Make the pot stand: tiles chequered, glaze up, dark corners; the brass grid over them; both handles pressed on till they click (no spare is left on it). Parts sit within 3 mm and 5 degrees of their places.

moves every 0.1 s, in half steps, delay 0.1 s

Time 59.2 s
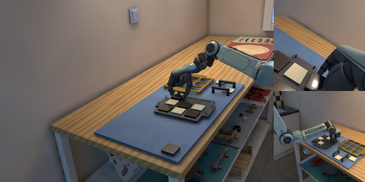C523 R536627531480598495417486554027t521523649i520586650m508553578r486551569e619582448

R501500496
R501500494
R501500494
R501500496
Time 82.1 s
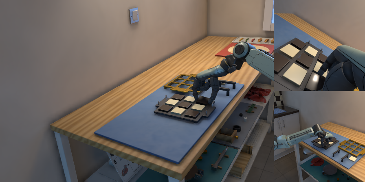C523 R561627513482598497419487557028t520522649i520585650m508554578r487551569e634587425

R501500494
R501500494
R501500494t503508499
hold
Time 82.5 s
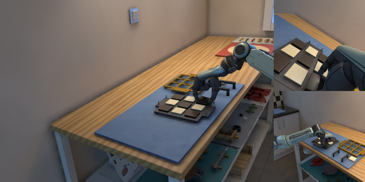C523 R561627512482598497419487557028t519523649i520585650m508554578r487551569e634587424

hold
R500504502487500498500t502505500i501494499
R499506504479502498500t500502500i500498500
R499506504485502497500t499499500i500499500
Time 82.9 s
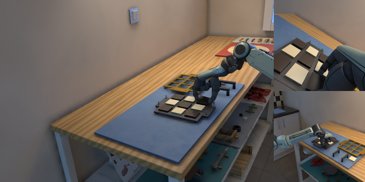C523 R561627512483598494419489557027t520524649i519586650m508554578r487551569e634587425

Ri500501500
Rt500499500
Rt500498500i500502500
Rt500497500i500505500m500499504r500499503
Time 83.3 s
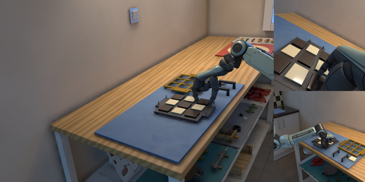C523 R561627512484598487419494558028t519523649i519587650m508554578r487551569e632587428

Rt500498500i500504500m500499507r500499506
Rt501500500m500500507r500498508
Rt500501500m500500506
R500492500t500498500i500504500
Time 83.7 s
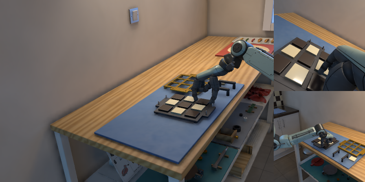C523 R561627512484598488419494558032t519520649i519590650m508553584r487550575e632587428

R500476500t500495500i500508499m500500503r500500502
R499466516498500500500t500491500i500509500
R499464543496500501500t500490500i500509500
R498470570494500501500t500489500i500509500m499500501
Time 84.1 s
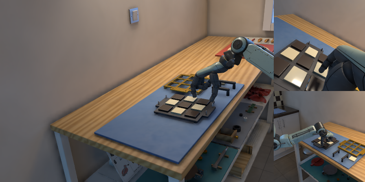C523 R561623514484598487419494558040t519516649i519598650m508553588r487549579e632587430

R495480587494500501500t500490500i500509500
R495486597494500501500m500500501
R496490599495502503500
R498494598495502503500
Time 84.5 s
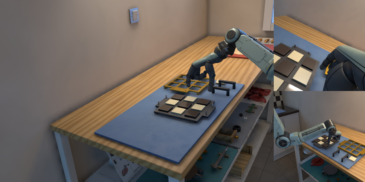C523 R560618532483597483419496558058t519503649i519609650m508553589r487549579e626583449

R497498597494500501500
R497500595496500501500
R496504591496502501500
R496506582496502501500
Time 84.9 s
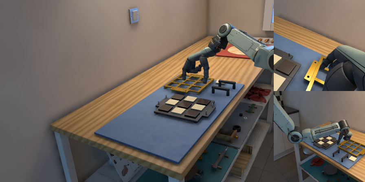C523 R559617553481596477419498559060t519502649i519610650m508553590r487549579e621574470

R498508568498502500500
R500510559498502500500
R499512553498502502500
R497516546
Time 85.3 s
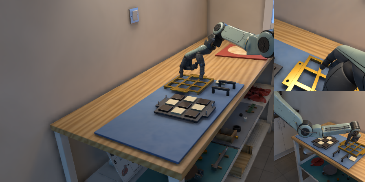C523 R558619569481594474420500559060t519502649i519610650m508553590r487549579e619562487

R497522535500500500500
R500516518
hold
R500500498
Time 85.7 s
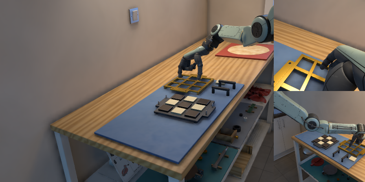C523 R558623577480594472420500559060t519502649i519610650m508553590r487549579e617552496

hold
hold
hold
R500514500
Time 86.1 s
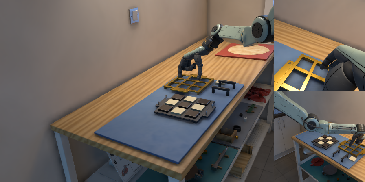C523 R558623576480594473420500560060t519502649i519610650m508553590r487549579e617553496

R500528500
R500530498
R500524500
R500520500
